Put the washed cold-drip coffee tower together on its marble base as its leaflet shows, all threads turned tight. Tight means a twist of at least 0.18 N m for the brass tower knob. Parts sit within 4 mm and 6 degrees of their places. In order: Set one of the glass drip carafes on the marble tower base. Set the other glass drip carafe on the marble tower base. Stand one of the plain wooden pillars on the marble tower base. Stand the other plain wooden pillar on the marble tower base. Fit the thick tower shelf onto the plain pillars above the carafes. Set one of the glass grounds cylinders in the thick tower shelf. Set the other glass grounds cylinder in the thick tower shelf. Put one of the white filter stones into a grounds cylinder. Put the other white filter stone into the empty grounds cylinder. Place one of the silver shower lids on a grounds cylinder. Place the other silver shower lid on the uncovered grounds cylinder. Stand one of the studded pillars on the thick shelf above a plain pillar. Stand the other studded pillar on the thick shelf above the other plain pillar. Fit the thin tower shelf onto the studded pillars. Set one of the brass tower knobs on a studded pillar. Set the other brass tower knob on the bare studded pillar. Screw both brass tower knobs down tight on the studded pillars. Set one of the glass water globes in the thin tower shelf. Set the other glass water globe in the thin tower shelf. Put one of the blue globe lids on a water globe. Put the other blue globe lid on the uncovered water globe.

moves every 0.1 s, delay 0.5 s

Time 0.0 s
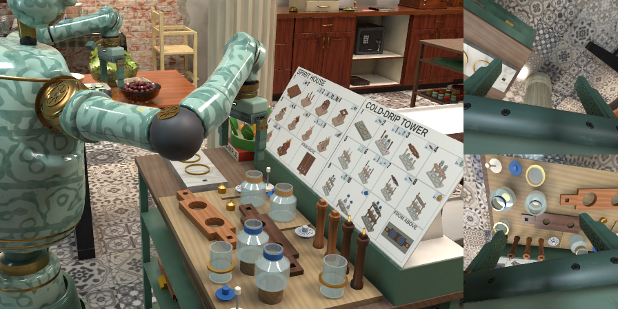C522 R506611525499600500436500577110e476578463 L394620708500600500436500577110e328580685

hold
B501501500
B504503502
L500500500 B508507504
R500500501 B512510506
B515514507
B518516508
B521518509
B524521511
B525523512
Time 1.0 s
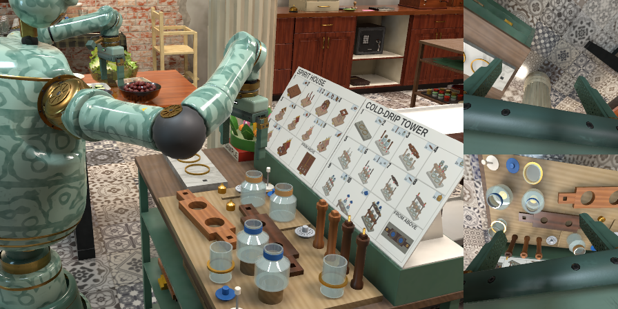C522 R506611529499600500435499576110e477578466 L393620711500600500435500576110e328580687

R499499501 B526524513
B527524513
B528524513
B528525513
B526524512
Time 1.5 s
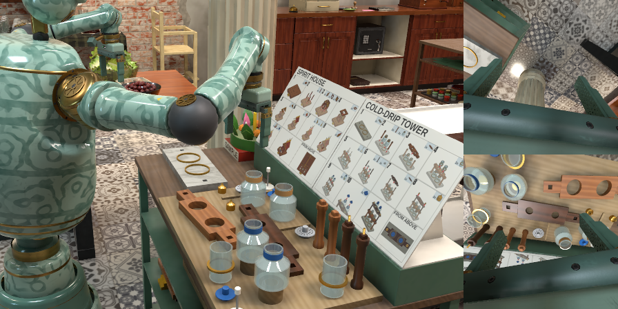C522 R509611549499600500433499574110e481578484 L389620727500600500433500574110e325580699

B525522512
B524521511
B520518509
B518516508
B515513507
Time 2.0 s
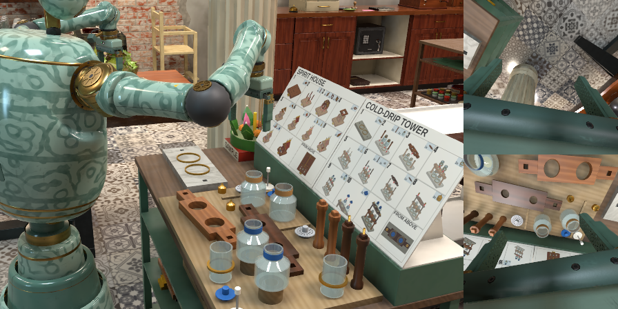C522 R512611579499600500429500570110e488578514 L383620750500600500429500570110e319580720

B511510506
B507506504
B504503502
hold
hold
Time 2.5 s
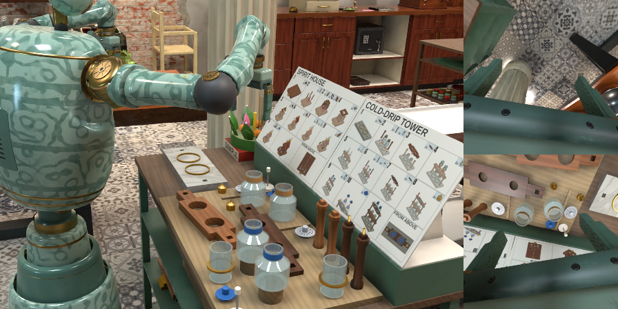C522 R512611597499600500427500568110e491578530 L378620764500600500426500568110e316580731

hold
hold
R505508499500503500460 L494502492500496500500
R510517497500505500460 L488504483500492500500
R515525495500508500460 L482505476500488500500
R519531495500510500487 L478507470500485500500
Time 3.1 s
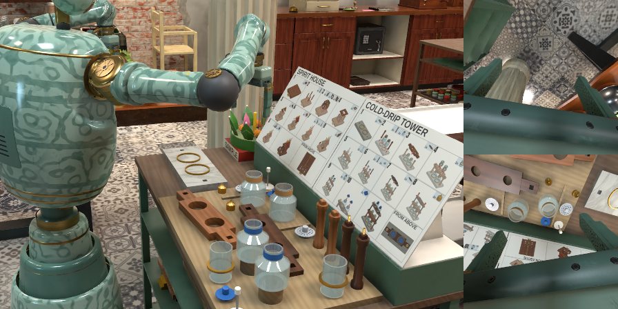C522 R513611601499600500426500567110e492578536 L376620768500600500426500567110e314580735

R524538495501512499500 L477508467500484500500
R527543494501514499500 L477508467500484500500
R527544494500514499500 L479507471499486500500
R527544494500514499500 L483506476499488500500
R526541495501513499500 L488505483499491500500
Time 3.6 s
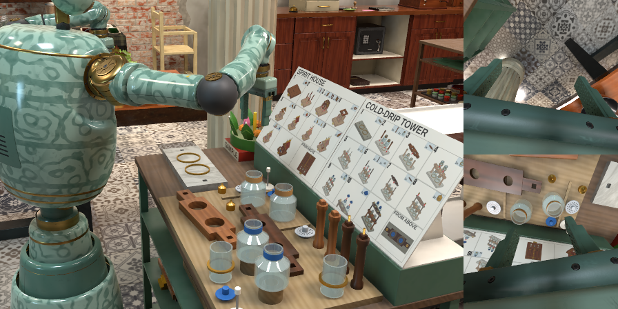C522 R519622600499600499434500575067e491581535 L369623758500600500415500553110e304581731

R523537495501512499500 L491504487499494500500
R518531496501509499500 L495502493499497500500
R513526497501507499500 L498500498
R508520499500504499500
R504513500500502500500
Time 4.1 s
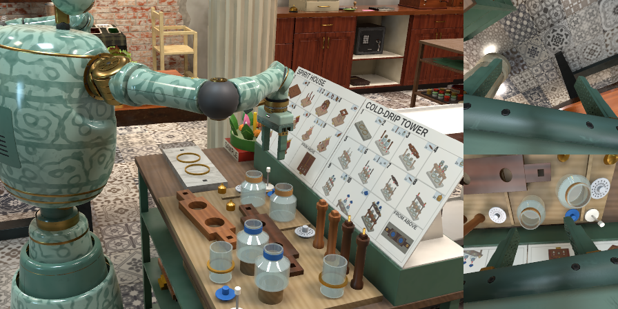C522 R532643596499600499453500588067e492583536 L359626745500600501406500533110e292582725

R502506500
hold
hold
hold
hold
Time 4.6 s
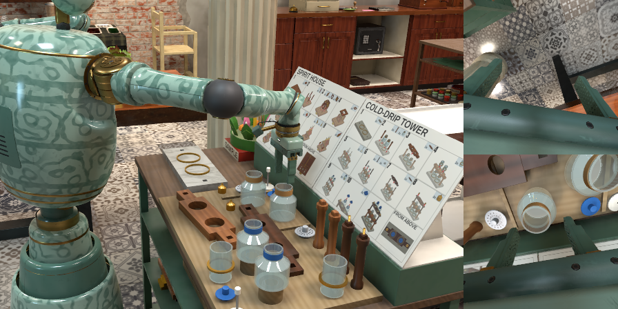C522 R539658594500600499466500594067e495584541 L358627743500600500404500529110e289582723

R499501496
R499504494
R499508495
R499511497
R500513499
R500514499
R500512500
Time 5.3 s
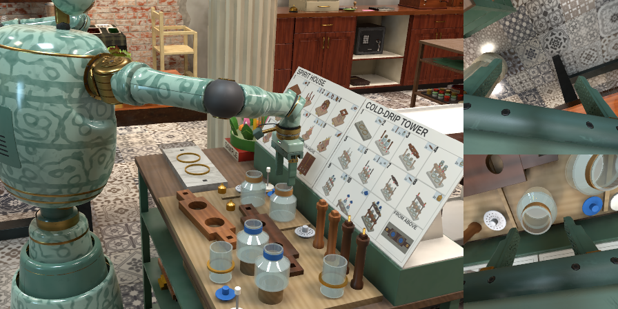C522 R540659593500600500466500594067e495584541 L358627743500600500404500529110e289582723

R499509500
hold
hold
hold
R500500500501500500478
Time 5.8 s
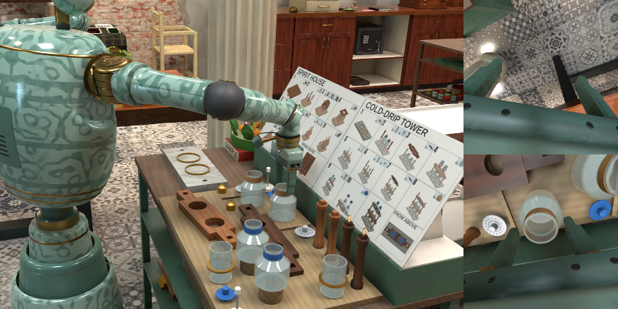C522 R539665592500600499466500594067e495585541 L358627743500600500404500529110e289582723

hold
hold
hold
R500494500500500500496
R499485500
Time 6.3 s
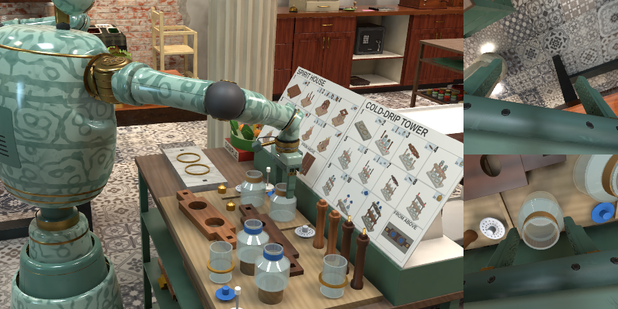C522 R539668592500600500466500594062e495585542 L358627743500600500404500529110e289582723

R497475503
R493465507
R490459512
R487454516
R482457522499500500500
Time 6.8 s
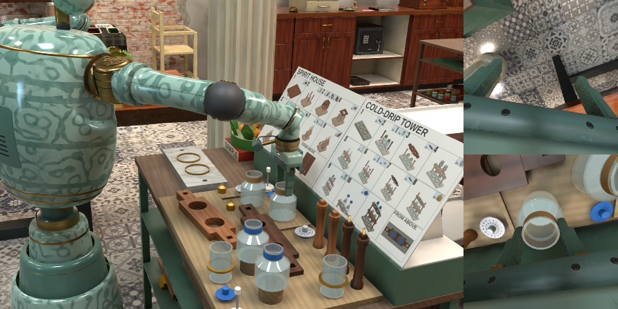C522 R539666592500600500466500594049e495585541 L358627743500600500404500529110e289582723

R476466529
R471478536
R468490540e511488523
R466498542e511487528
R466499543e511487532
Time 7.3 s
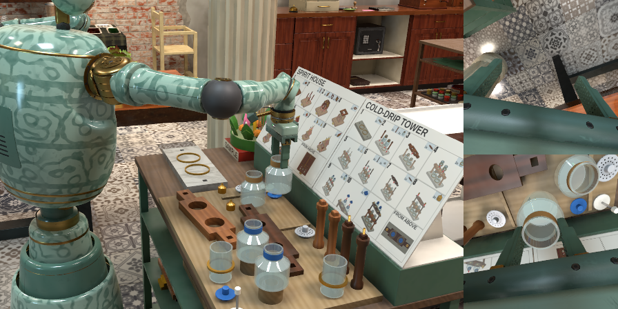C522 R534644600500600500466500594049e494582540 L358627743500600500404500529110e290582723

R465501543e510488535
R466503542e508489538
R466506541
R466509541
R466511542
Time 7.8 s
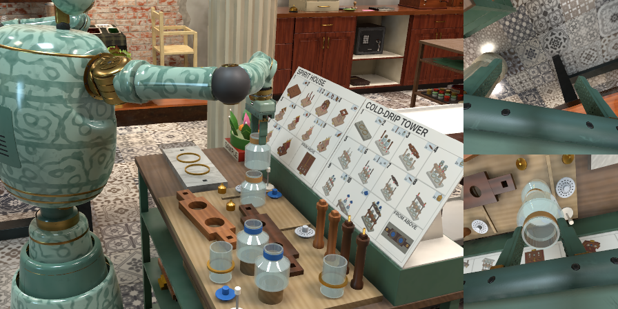C522 R518638622500600499466501594049e500576553 L358627743500600500404500529110e290582723

R467511542
R467511542
R467510541501501500500
R467510542
R467511542
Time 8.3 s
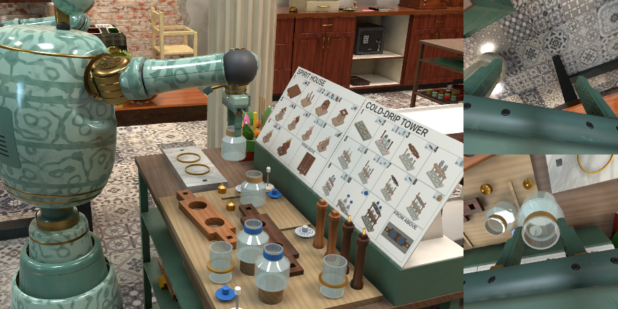C522 R501642646500600499466501594049e504572576 L358627743500600500404500529110e290583723

R467511542
R467511542
R468510541
R471509537
R475509531
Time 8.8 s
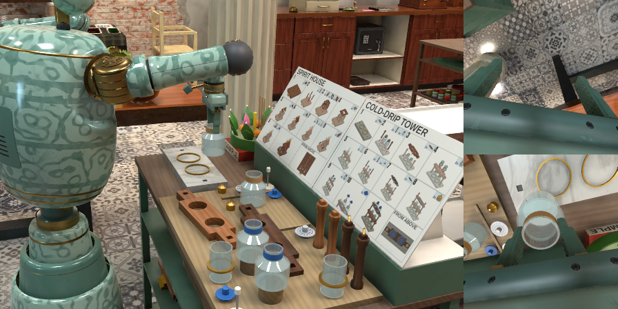C522 R484648669501600499467501594049e500572603 L358627743500600500404500529110e290583723

R480509526
R485510519
R491510512
R495507506
R498503502
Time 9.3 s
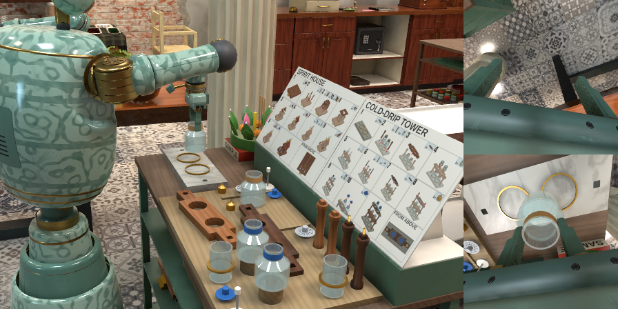C522 R468654691501600499467501594049e490577626 L357627743500600500404500529110e290583723

R500500500500500501500
hold
hold
R500505501
R500511503
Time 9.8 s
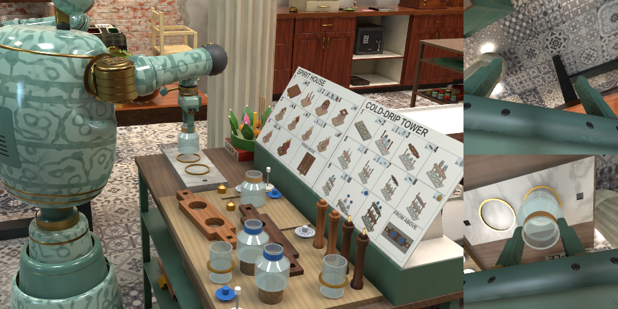C522 R464659697501600500467500594049e485581632 L358627743500600500404500529110e290583723

R500512502
R500509501
R500507499
R499506499
R500505500
